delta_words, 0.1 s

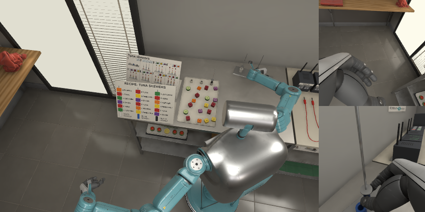R 671 1330 1116, -1 72 70, 100 0 1, 3, tips 17 34 124, 17 57 125, 6 45 62. L -367 1093 257, 41 67 62, 90 -42 -14, 36, tips 15 -21 125, 21 -72 126, 4 -72 125. Base. Camera 1433, -5 85 52, 100 6 0

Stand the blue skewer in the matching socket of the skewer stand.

R down 3 away 10 tipnear 1 tipleft 1 close 3t502511497i501489496m500500500 L right 0t500500500i500500500m501500500
